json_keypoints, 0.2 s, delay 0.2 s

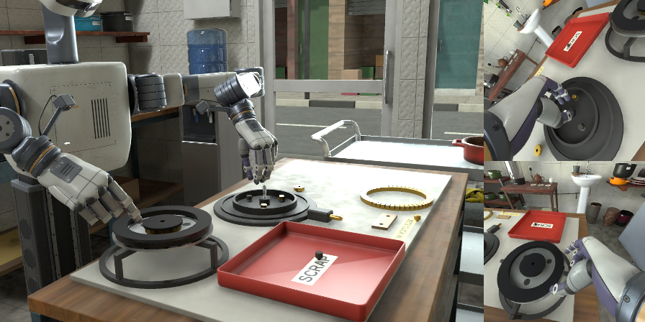R 488 -158 133, -4 58 -82, 100 7 0, 54, tips 15 -1 125, 15 94 125, 7 44 74, -10 40 67, -21 39 59. L 437 256 97, 0 0 -100, -98 19 0, 20, tips 15 -30 124, 23 -64 126, 6 -64 125, -10 -41 66, -21 -39 59. Base. Camera 1190 -592 406, -67 71 -23, 73 68 -3
{"right": {"points": [493.4, -227.6, 230.8, 451.3, -161.0, 133.0, 525.4, -156.0, 132.8], "thumb": [15.3, -0.5, 124.7], "index": [15.3, 94.0, 125.3], "middle": [6.6, 43.6, 73.6], "ring": [-9.7, 40.2, 66.6], "little": [-21.2, 38.7, 59.3]}, "left": {"points": [436.2, 256.0, 216.7, 417.0, 260.1, 96.7, 456.1, 252.4, 96.7], "thumb": [14.7, -29.5, 124.0], "index": [23.4, -64.2, 125.6], "middle": [6.2, -64.5, 125.0], "ring": [-9.7, -40.6, 66.2], "little": [-21.1, -39.4, 59.2]}, "base": [0.0, 0.0, 0.000]}

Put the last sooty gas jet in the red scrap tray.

{"right": {"points": [493.2, -227.7, 231.0, 450.9, -161.2, 133.1, 525.6, -156.1, 132.8], "thumb": [14.8, -0.7, 124.5], "index": [15.2, 94.7, 125.5], "middle": [6.6, 43.6, 73.8], "ring": [-9.8, 41.0, 66.1], "little": [-21.0, 38.7, 59.2]}, "left": {"points": [421.6, 263.5, 218.3, 403.4, 273.7, 98.4, 438.4, 254.2, 98.1], "thumb": [14.8, -29.0, 124.1], "index": [23.5, -64.1, 125.6], "middle": [6.2, -64.8, 125.1], "little": [-20.9, -39.5, 59.3]}}
